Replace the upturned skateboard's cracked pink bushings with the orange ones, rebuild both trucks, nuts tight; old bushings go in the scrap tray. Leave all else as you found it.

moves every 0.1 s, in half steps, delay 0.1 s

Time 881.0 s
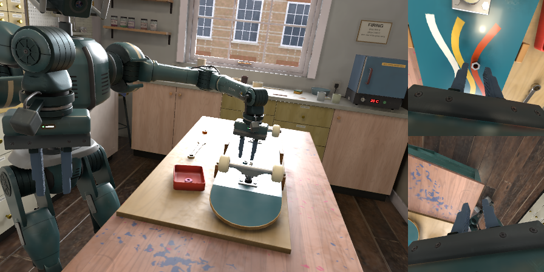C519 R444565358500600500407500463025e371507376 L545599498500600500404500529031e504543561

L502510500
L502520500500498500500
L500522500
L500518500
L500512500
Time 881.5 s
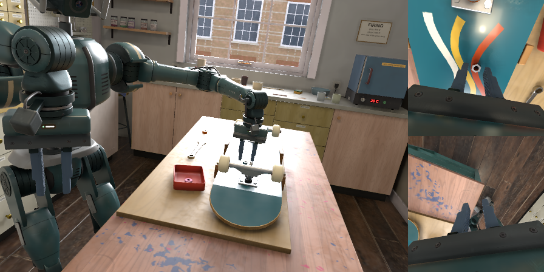C519 R444565358500600500407500463025e371507376 L545602498500600500404500528031e504544561

hold
hold
L500500500498500500469
hold
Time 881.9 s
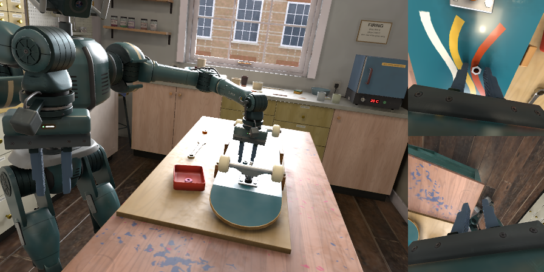C519 R444565358500600500407500463025e371507376 L545604498500600500404500528031e504545561

hold
hold
hold
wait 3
L500482500500504500500
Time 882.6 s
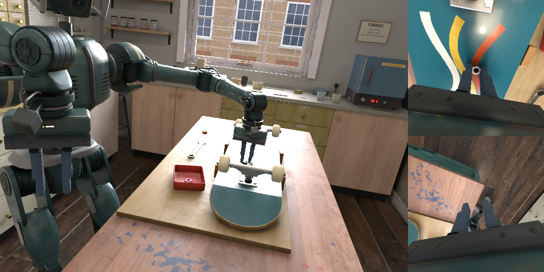C519 R444565358500600500407500463025e371507376 L545604498500600500404500528016e504545561

L500462498500512500500
L500436484500528500500e505468489
L498422468500542500500e510468471
L497430437502550500500e513472445
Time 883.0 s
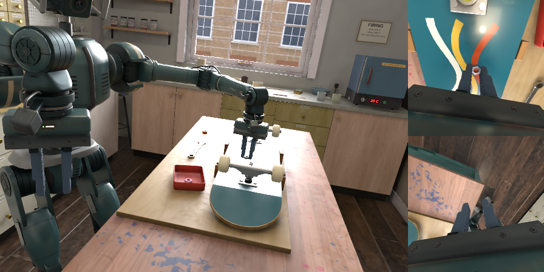C519 R444565358500600500407500463025e371507376 L545597497500600499407500538016e504542561

L494456413500552500500
L496480401500552500500
L495494403500548500500
L497506427500538500500
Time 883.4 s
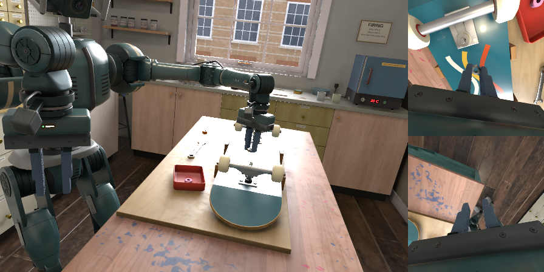C519 R444565358500600500407500463025e371508376 L544586483500600500424500565016e507537546

L497512455498526500500
L500510480498512500500
hold
hold
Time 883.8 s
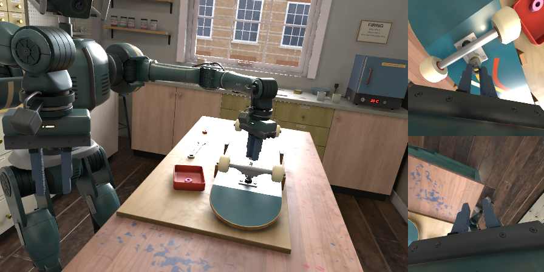C519 R444565358500600500407500463025e371507376 L544587470500600500443500582016e507538535

hold
L500504500
L500508500
L500512500
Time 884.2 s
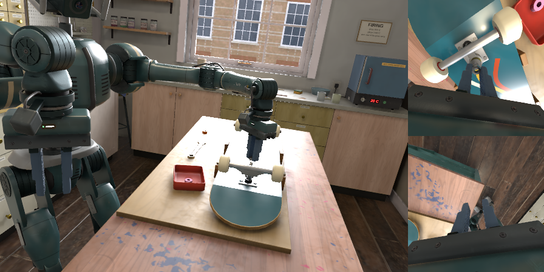C519 R444565358500600500407500463025e371508376 L544588469500600500443500582016e507538535

L500514502
L500514502
L500512500
hold
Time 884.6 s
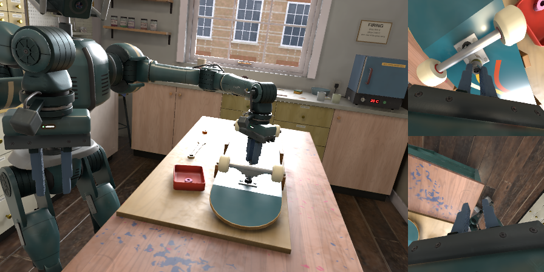C519 R444565358500600500407500463025e371508376 L544591469500600500443500582016e507539535

hold
L500504500500544500500
L500506500500588500500
L500506500500608500500
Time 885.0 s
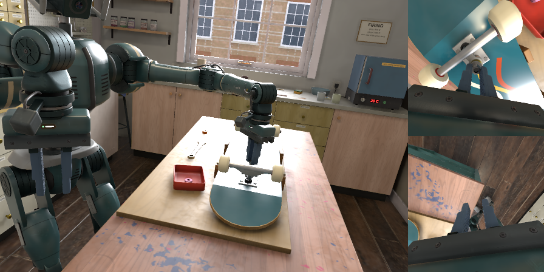C519 R444565358500600500407500463025e371508376 L544591469500600500452500588016e507539535

L500506500500610500500
L500506502500610502500
L500506502500610502500
L500506502500610502500
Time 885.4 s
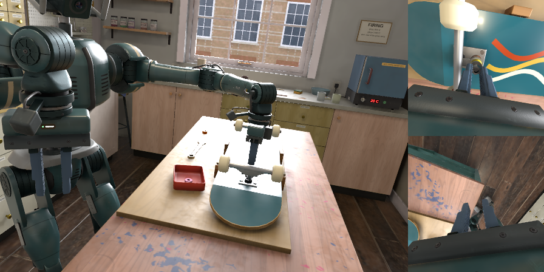C519 R444565358500600500407500463025e371508376 L544591469500600500538500593016e507539535

L500506502500610502500
L500506502500608502500
L500506502500608502500
L500506502500610502500
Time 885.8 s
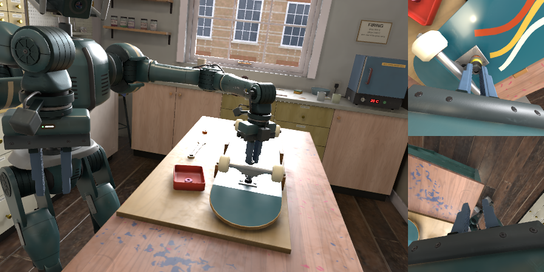C519 R444565358500600500407500463025e371508376 L544591469501600500592499539016e507539535

L500506502500610502500
L500506502500610502500
L502506502502610504500
L502506502502610504500
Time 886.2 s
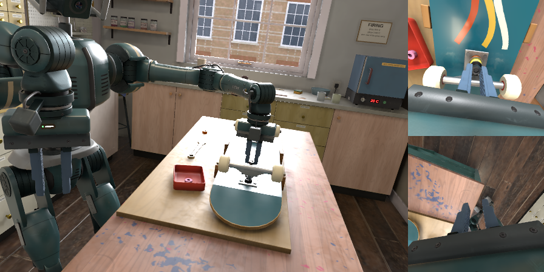C519 R444565358500600500407500463025e371508376 L544591469501600499592499461016e507539535

L502506502500610502500
L502506502500608502500
L502506502500608502500
L502506502500610502500
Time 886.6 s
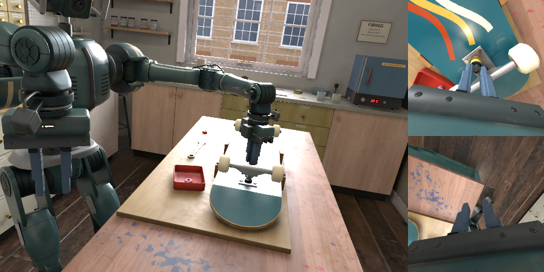C519 R444565358500600500407500463025e371508376 L544591469501600500538499407016e507539535

L502506502502610502500
L502506502500610502500
L502506500500602502500
L502506500502566502500
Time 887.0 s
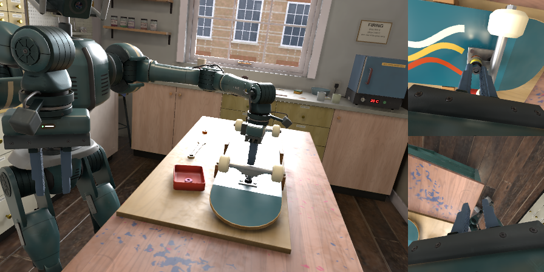C519 R444565358500600500407500463025e371508376 L544591469500600499461500408016e507540535

hold
hold
L502504500500502500500
hold
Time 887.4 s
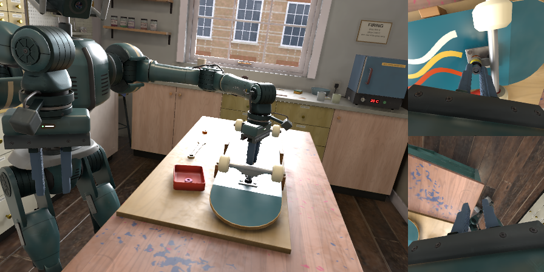C519 R444565358500600500407500463025e371508376 L544591469500600500444500417016e507540535

hold
L502504500500500500510
L502504500500500500507
hold
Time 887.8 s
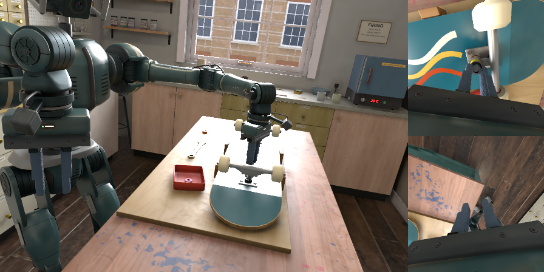C519 R444565358500600500407500463025e371508376 L544591469500600500443500418017e507540535

hold
hold
L500498500
L500496500500492500500
Re498500500 L500496500500454500500e500490498
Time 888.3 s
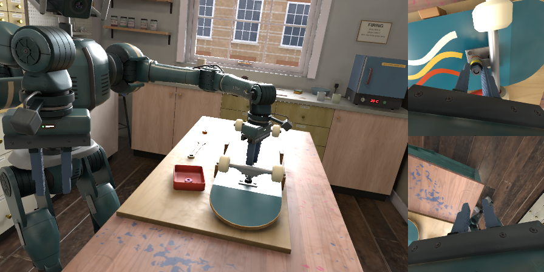C519 R444565358500600500407500463025e371508376 L544591469500600500443500418023e507540535

L500498500500414500500
L500498500502394500500
L500500500502390500500
L500500500500390498500
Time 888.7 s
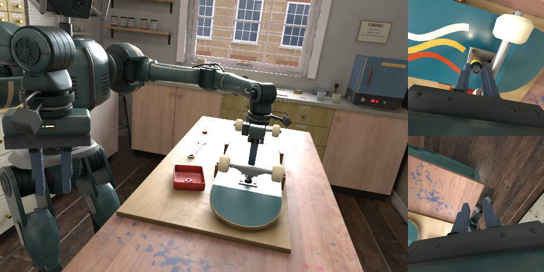C519 R444565358500600500407500463025e371508376 L544591469500600500481500402023e507538535

L500500500500390498500
L500500500500390498500
L500500500500390500500
L500500500500390500500
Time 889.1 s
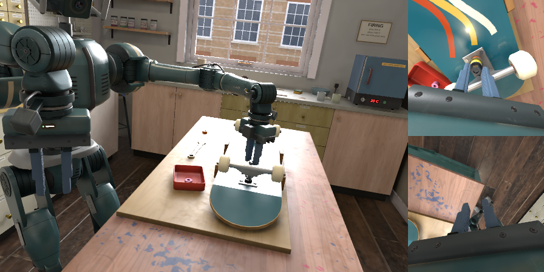C519 R444565358500600500407500463025e371508376 L544591469500600500566500425023e507539535

L500500500500390500500
L498502500500390498500
L500500500502390498500
L500500500502390500500
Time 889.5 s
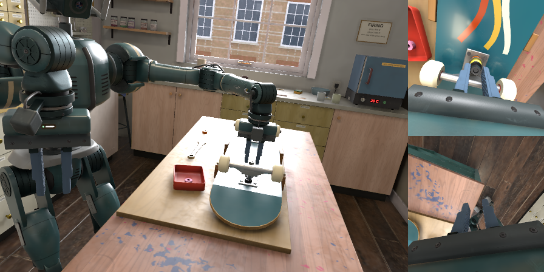C519 R444565358500600500407500463025e371508376 L544591469500600500600500495023e507539535

L500500498500390500500
L500500500500390498500
L500500500500390498500
L500500500500390498500
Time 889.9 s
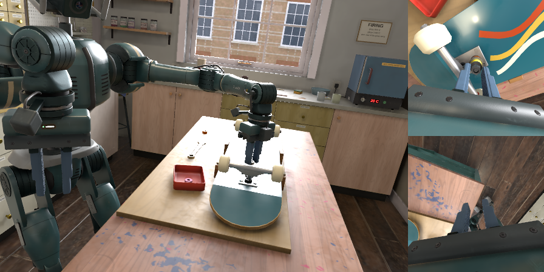C519 R444565358500600500407500463025e371508376 L544591469500600500573500569023e507540535

L500500500500388500500e500496502
L500500500500388500500
L500500500502390500500
L500500500502390500500
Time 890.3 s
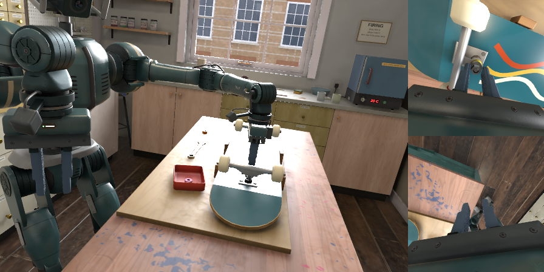C519 R444565358500600500407500463025e371507376 L544591469500600500500500600023e507539535

L500500500500390498500
L500500502500390498500
L500500500500390500500
L500500500500390500500
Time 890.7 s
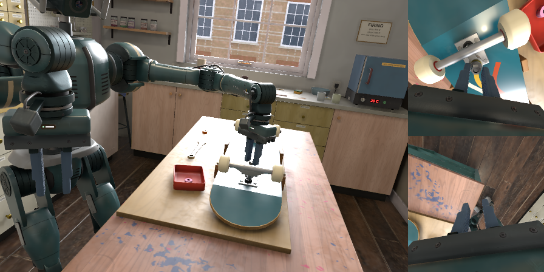C519 R444565358500600500407500463025e371507376 L544591469500600500428500570023e507540535

L500500500502398500500
L500500500502434500500
L500500500500474500500
hold
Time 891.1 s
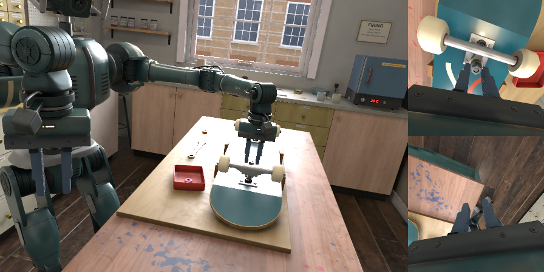C519 R444565358500600500407500463025e371507376 L544591469500600500400500509023e507540535

L500500500
L500500500500502500477
hold
L500500500
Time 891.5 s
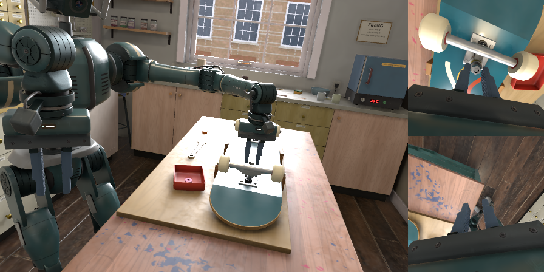C519 R444565358500600500407500463025e371507376 L544591469500600500400500508021e507540535

hold
L500500500500506500500
L500500500500544500500
L500500500500586500500
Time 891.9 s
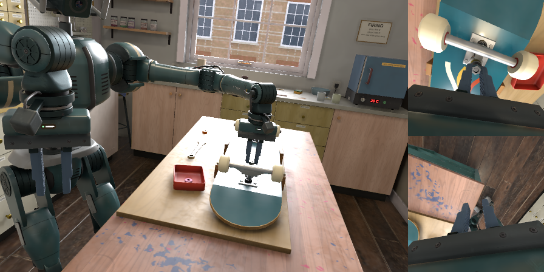C519 R444565358500600500407500463025e371507376 L544591469500600500400500509016e507540535

L500500500500606500500
L500500500500610500500
L500500500500610502500
L500500500500610502500
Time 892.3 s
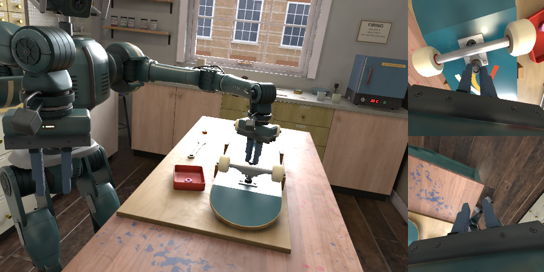C519 R444565358500600500407500463025e371507376 L544591469500600500430500571016e507540535

L500500500500610502500
L500500500500610502500
L500500500500610502500
L500500502500610502500
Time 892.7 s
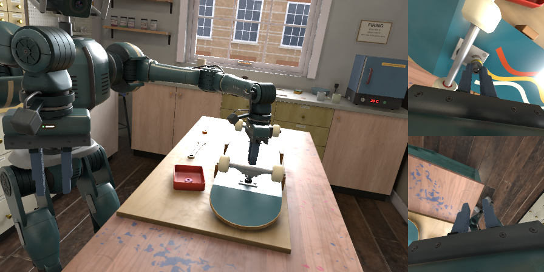C519 R444565358500600500407500463025e371507376 L544591469501600500502500600016e507540535

L500500502500610502500
L500500502500610502500
L500500502500610502500
L500500502500610502500
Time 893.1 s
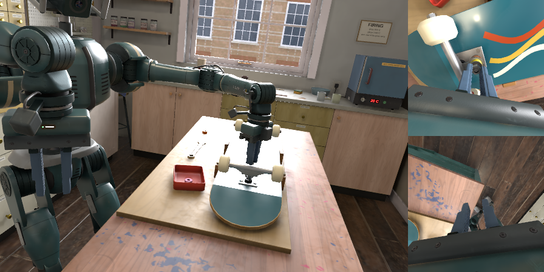C519 R444565358500600500407500463025e371507376 L544591469501600500567499575016e507540535

L500500502502610502500
L500500502502612502500
L500500502502612502500
L500500502502610502500
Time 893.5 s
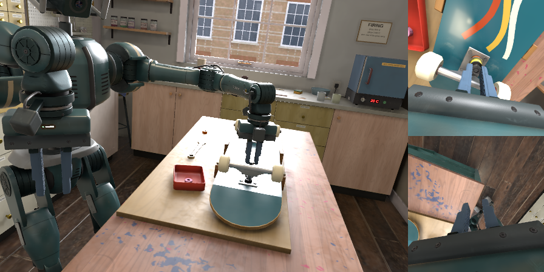C519 R444565358500600500407500463025e371507376 L544591469501600500600499493016e507540535

L500500502502610502500
L502500502502610502500
L502500502502610502500
L502500502502610502500e500490498
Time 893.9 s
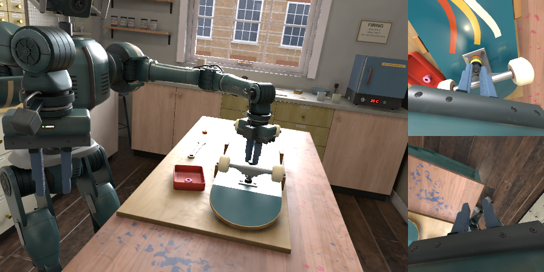C519 R444565358500600500407500463025e371507376 L544591469501600499564499423016e507540535

L502500502502610502500
L502500502502610502500
L502500500502610502500
L502500500502602502500
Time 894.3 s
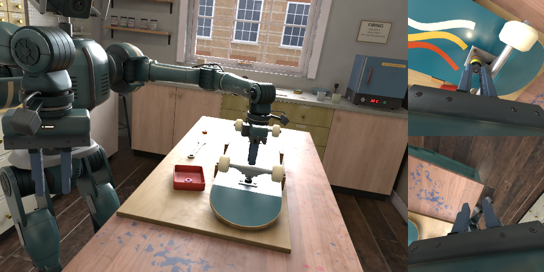C519 R444565358500600500407500463025e371508376 L544591469500600499489499401016e507539535

L502500500500566500500
L502500500500526500500
hold
hold
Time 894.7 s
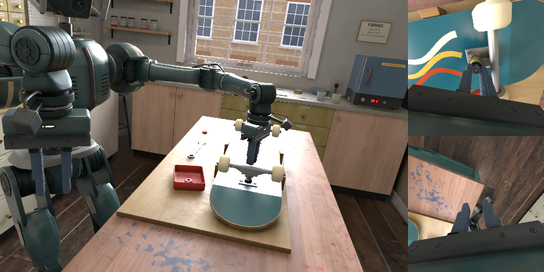C519 R444565358500600500407500463025e371508376 L544591469500600500443500418016e507539535

hold
L502500500500498500510
L502500500500498500507
hold
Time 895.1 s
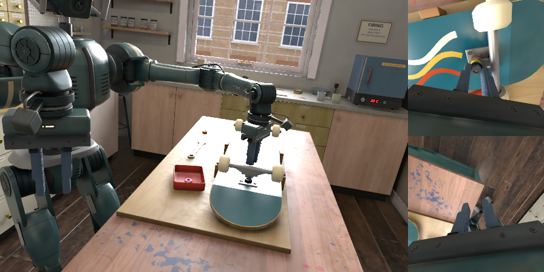C519 R444565358500600500407500463025e371508376 L544591470500600500443500418023e507539535

hold
L498500500500492500500
L498500500500456500500
L500500500500416500500
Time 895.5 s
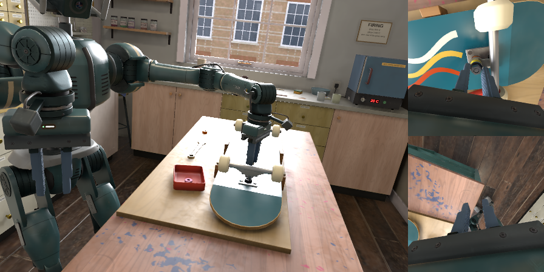C519 R444565358500600500407500463025e371508376 L544591469500600500445500416023e507539535

L500500500502394500500
L500500500502390500500
L500502500500390498500
L500502500500390498500
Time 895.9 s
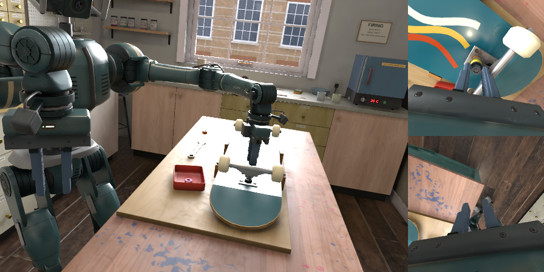C519 R444565358500600500407500463025e371508376 L544591469500600500511500401023e507539535

L500500500500390498500
L500500500500390500500
L500500500500390500500
L500500500500388500500
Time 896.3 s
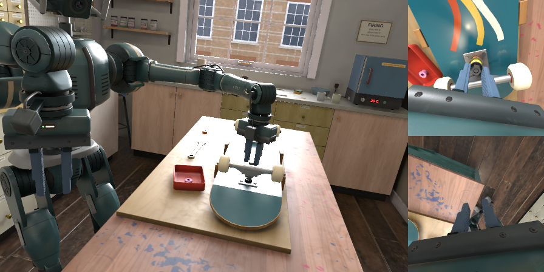C519 R444565358500600500407500463025e371508376 L544591469500600500579500439023e507539535

L500500500502388498500
L500500500502390498500
L500500500500390498500e502492500
L500500500500390498500
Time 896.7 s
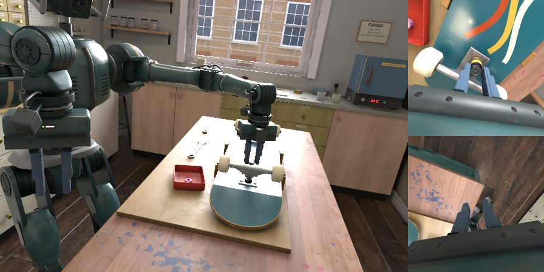C519 R444565358500600500407500463025e371508376 L544591469500600500597500525023e507540535

L500498500500390500500
L500498500500390500500
L500500500500390498500
L500500500500390498500
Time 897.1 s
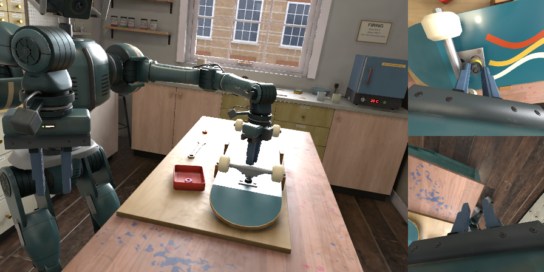C519 R444565358500600500407500463025e371508376 L544591469500600500557500582023e507539535

L500500500500390500500
L500500500500390500500
L500502500502390500500
L500502500502390500500
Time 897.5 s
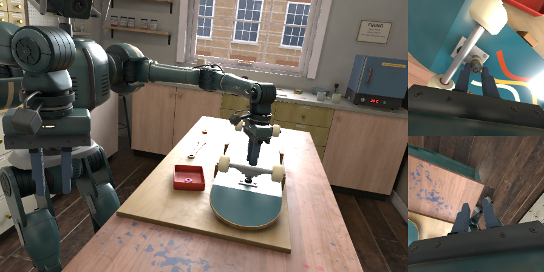C519 R444565358500600500407500463025e371508376 L544591470500600500481500598023e507539535

L500500500500390498500
L500500500500390498500
L500500500500390500500
L500500500500396500500
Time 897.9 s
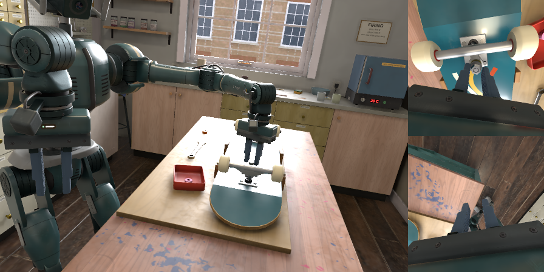C519 R444565358500600500407500463025e371508376 L544591470500600500411500546023e507540535

L500500500500434500500
L500500500500474500500
hold
hold
